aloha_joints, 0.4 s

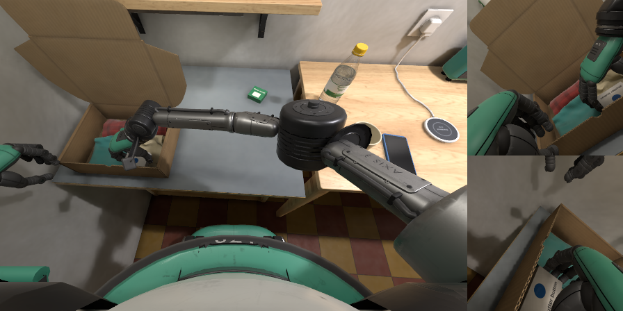R joints 70 -14 -94 62 71 -41 -10, 371 305 46, 0 5 -100, 7 100 5, 65, tips 15 6 125, 21 86 125, 4 86 125, -12 86 122, -28 84 109. L joints 82 139 -108 138 90 -10 -16, 291 438 157, 26 -1 -96, -96 7 -26, 19, tips 15 -30 124, 21 -64 125, 4 -64 125, -13 -64 122, -28 -66 109. Torso joints 233. Base. Head 0 55. Camera 128 0 544, 46 0 -89, 0 -100 0
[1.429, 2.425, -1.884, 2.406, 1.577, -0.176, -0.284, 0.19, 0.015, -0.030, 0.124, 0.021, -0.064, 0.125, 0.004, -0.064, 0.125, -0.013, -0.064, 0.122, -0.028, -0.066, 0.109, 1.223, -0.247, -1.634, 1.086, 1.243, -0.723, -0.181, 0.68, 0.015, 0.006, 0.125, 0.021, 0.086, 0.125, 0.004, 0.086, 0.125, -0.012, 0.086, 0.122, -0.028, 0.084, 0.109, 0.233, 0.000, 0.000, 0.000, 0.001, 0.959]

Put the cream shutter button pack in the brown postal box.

[1.429, 2.425, -1.884, 2.406, 1.576, -0.176, -0.284, 0.20, 0.015, -0.030, 0.124, 0.021, -0.064, 0.125, 0.004, -0.064, 0.125, -0.012, -0.063, 0.122, -0.027, -0.066, 0.109, 1.211, -0.253, -1.636, 1.065, 1.246, -0.714, -0.199, 0.53, 0.015, 0.020, 0.125, 0.021, 0.078, 0.125, 0.004, 0.083, 0.125, -0.012, 0.084, 0.122, -0.028, 0.084, 0.109, 0.233, 0.000, 0.000, 0.000, 0.001, 0.959]
